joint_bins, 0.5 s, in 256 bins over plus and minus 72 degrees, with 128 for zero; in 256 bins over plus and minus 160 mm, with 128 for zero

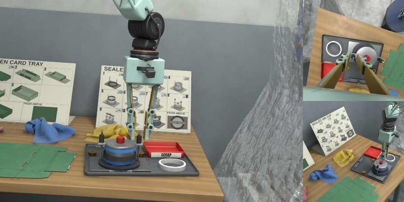R joints 43 47 89 0 44 -52, 660 -591 119, 0 0 -100, -15 99 0, 30. Torso joints 143. Camera -554 -596 451, 98 -2 -18, -1 -100 7

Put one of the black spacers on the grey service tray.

128 128 128 128 128 128 13 128
